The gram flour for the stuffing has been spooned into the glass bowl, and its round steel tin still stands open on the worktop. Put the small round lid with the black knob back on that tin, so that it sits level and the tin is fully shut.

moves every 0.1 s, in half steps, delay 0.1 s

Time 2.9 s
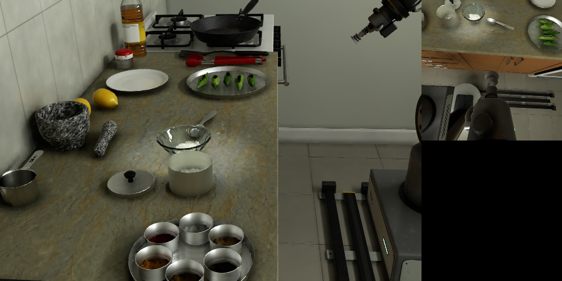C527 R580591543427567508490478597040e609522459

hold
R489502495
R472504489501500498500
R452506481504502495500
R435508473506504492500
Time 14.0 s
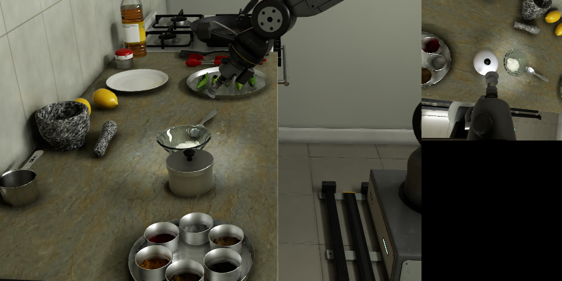C527 R496598487438578512474465590040e603522461

hold
hold
hold
hold
hold
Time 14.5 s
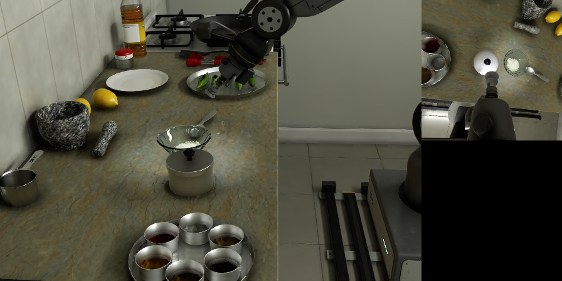C527 R496598487438578512474465590040e603522461

done
